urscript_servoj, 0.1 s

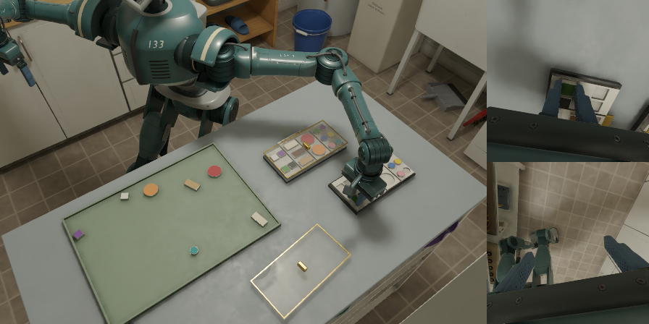R joints 50 82 -23 125 -77 115 -137, 310 -367 170, 0 0 -100, 0 -100 0, 110. L joints 88 117 -93 79 91 -85 -66, 153 714 36, -1 1 -100, -47 -88 -1, 21. Torso joints 338. Base. Camera 812 702 958, -54 -28 -79, -47 88 0
servoj([0.8779, 1.4377, -0.3986, 2.1855, -1.3502, 2.0120, -2.3956]) # right
rq_move(0) # right
servoj([1.5272, 2.0348, -1.6179, 1.3846, 1.5943, -1.4877, -1.1456]) # left
rq_move(206) # left
set_torso([0.338])
set_base([0.000, 0.000, 0.0000])

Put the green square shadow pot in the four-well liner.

servoj([0.8799, 1.4350, -0.3987, 2.1852, -1.3505, 2.0153, -2.3938]) # right
servoj([1.5283, 2.0324, -1.6254, 1.3815, 1.5962, -1.4822, -1.1474]) # left
rq_move(226) # left
